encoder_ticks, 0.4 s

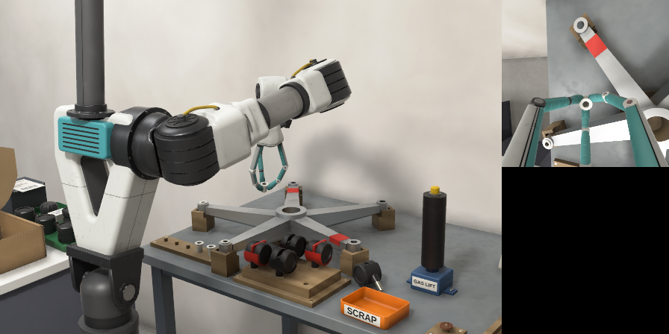R joints 107 12 -113 65 -69 61 -8, 683 97 114, 16 23 -96, -54 -79 -28, 11, tips 0 -11 199, 11 6 199, -11 7 199. Torso joints 276. Base. Camera -868 -1061 727, 76 59 -28, 60 -80 -4
3262,2184,767,2784,1261,2738,1958,11,0,-11,199,11,6,199,-11,7,199,276,0,0,2048

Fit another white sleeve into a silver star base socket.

3260,2185,768,2782,1262,2738,1954,0,0,-3,197,0,-1,195,-3,2,196,276,52,-18,2065
